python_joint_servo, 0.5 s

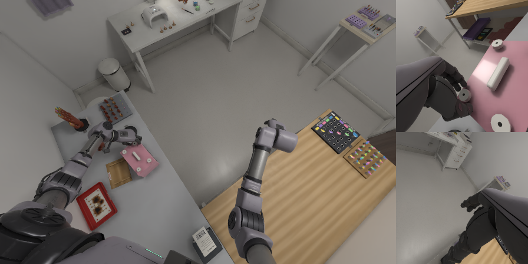R joints 20 -12 81 -12 -64 2, 597 -185 315, 0 0 -100, 100 0 0, 96, tips 15 -12 123, 26 105 124, 5 106 125, -16 106 122, -40 102 103. L joints -3 38 62 83 -59 -89, 327 488 132, -1 1 -100, -62 78 1, 35, tips 15 -21 124, 23 -71 126, 5 -70 125, -12 -42 61, -27 -38 57. Torso joints 745. Base. Camera 212 21 1052, 34 14 -93, 38 -93 0
right.servo_j([0.345, -0.203, 1.411, -0.216, -1.114, 0.036])
right.gripper.move(0.096)
right.move_thumb(0.015, -0.012, 0.123)
right.move_index(0.026, 0.105, 0.124)
right.move_middle(0.005, 0.106, 0.125)
right.move_ring(-0.016, 0.106, 0.122)
right.move_little(-0.040, 0.102, 0.103)
left.servo_j([-0.056, 0.660, 1.091, 1.447, -1.027, -1.559])
left.gripper.move(0.035)
left.move_thumb(0.015, -0.021, 0.124)
left.move_index(0.023, -0.071, 0.126)
left.move_middle(0.005, -0.070, 0.125)
left.move_ring(-0.012, -0.042, 0.061)
left.move_little(-0.027, -0.038, 0.057)
torso.move(0.745)
base.move(0.000, 0.000, 0.000)

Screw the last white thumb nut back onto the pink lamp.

right.servo_j([0.345, -0.204, 1.410, -0.217, -1.113, 0.036])
left.servo_j([-0.324, 0.553, 1.402, 0.781, -0.478, -0.285])
left.gripper.move(0.032)
left.move_thumb(0.015, -0.023, 0.125)
left.move_middle(0.005, -0.071, 0.125)
left.move_ring(-0.012, -0.040, 0.066)
left.move_little(-0.027, -0.038, 0.059)
